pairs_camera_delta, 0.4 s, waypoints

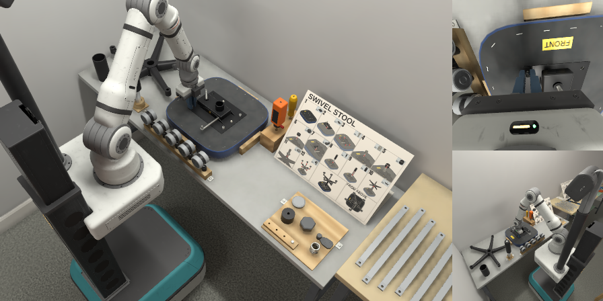R -141 -188 1679, 0 62 78, 71 -55 44, 10. Base. Camera 1965, 0 -62 -79

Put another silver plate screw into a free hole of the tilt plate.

position x=+0 y=+5 z=+6 rotation rx=+0.2 ry=-0.4 rz=+0.4 grip=-10 | base forward=+0 left=+0 turn_left=+0.0
